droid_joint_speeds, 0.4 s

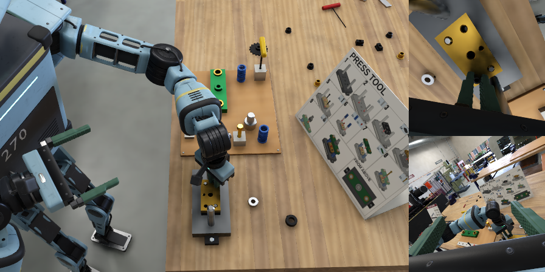R joints 62 31 -15 137 -114 68 37, 410 -86 454, 55 83 -9, 77 -55 -33, 110. L joints 81 20 -72 70 68 -92 111, 561 142 67, 1 0 -100, -91 42 -1, 12. Torso joints 501. Base. Camera 771 -382 1102, -24 52 -82, 93 38 -3

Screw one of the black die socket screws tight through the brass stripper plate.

[-0.01, 0.00, 0.00, 0.00, 0.00, 0.00, 0.00, 0.00, 0.09, 0.03, -0.17, 0.01, 0.13, 0.10, -2.01, 1.00, 0.001, 0.000, 0.000, 0.000]
